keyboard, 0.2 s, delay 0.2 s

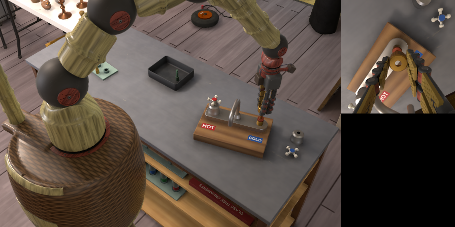R 311 1017 1005, 0 100 -1, 27 -1 -96, 34. Base. Camera 1178, -3 72 69, 100 4 0

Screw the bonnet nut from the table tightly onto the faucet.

> x8
